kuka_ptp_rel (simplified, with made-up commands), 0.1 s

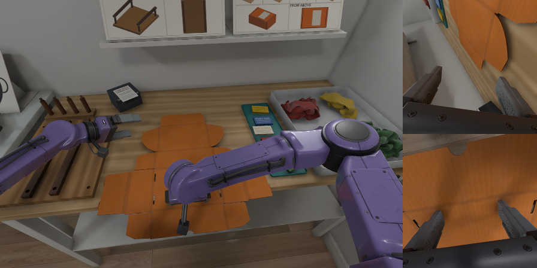R joints 92 23 77 118 -80 -97 128, 402 -3 837, 26 0 -96, 1 100 0, 94. L joints 74 56 97 85 -37 -35 13, 665 181 924, 53 -74 -40, 15 55 -82, 94. Torso joints 685. Base. Head -7 46. Camera 131 -10 1402, 69 -8 -72, -12 -99 0

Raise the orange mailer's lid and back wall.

R: PTP_REL {A1 0.00, A2 -0.10, A3 -0.05, A4 -0.10, A5 -0.03, A6 0.08, A7 -0.01}
R: GRIP(94.0)
L: PTP_REL {A1 0.04, A2 0.00, A3 -0.05, A4 0.00, A5 0.03, A6 0.01, A7 -0.02}
